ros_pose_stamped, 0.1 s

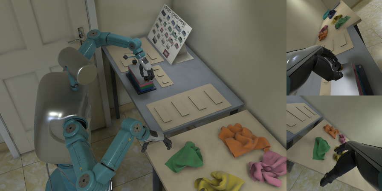R 474 -370 194, 0 0 -100, 100 0 0, 96, tips 15 -12 123, 21 106 124, 4 106 125. L 556 247 112, 0 1 -100, -59 81 1, 40, tips 15 -19 125, 24 -74 125, 6 -74 125. Base. Camera 273 -1202 1318, 13 72 -68, 98 -20 -2
right_pose: {position: {x: 0.4738, y: -0.3702, z: 0.1943}, orientation: {x: -0.707, y: -0.707, z: 0.000, w: 0.000}}
right_gripper: {position: 0.0960}
right_thumb: {thumb_x: 0.0150, thumb_y: -0.0120, thumb_z: 0.1231}
right_index: {index_x: 0.0212, index_y: 0.1056, index_z: 0.1243}
right_middle: {middle_x: 0.0040, middle_y: 0.1063, middle_z: 0.1253}
left_pose: {position: {x: 0.5559, y: 0.2470, z: 0.1116}, orientation: {x: -0.309, y: 0.951, z: 0.007, w: 0.000}}
left_gripper: {position: 0.0402}
left_thumb: {thumb_x: 0.0151, thumb_y: -0.0188, thumb_z: 0.1246}
left_index: {index_x: 0.0242, index_y: -0.0739, index_z: 0.1253}
left_middle: {middle_x: 0.0063, middle_y: -0.0740, middle_z: 0.1255}
base: {forward: 0.0000, left: 0.0000, turn_left: 0.000}

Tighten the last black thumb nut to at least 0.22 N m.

right_pose: {position: {x: 0.4740, y: -0.3703, z: 0.1940}, orientation: {x: -0.707, y: -0.707, z: 0.000, w: 0.000}}
left_pose: {position: {x: 0.5564, y: 0.2458, z: 0.1120}, orientation: {x: -0.492, y: 0.871, z: 0.003, w: -0.001}}
left_gripper: {position: 0.0407}
left_thumb: {thumb_x: 0.0153, thumb_y: -0.0190, thumb_z: 0.1246}
left_index: {index_x: 0.0242, index_y: -0.0736, index_z: 0.1253}
left_middle: {middle_x: 0.0058, middle_y: -0.0736, middle_z: 0.1255}
base: {forward: 0.0000, left: 0.0002, turn_left: 0.000}
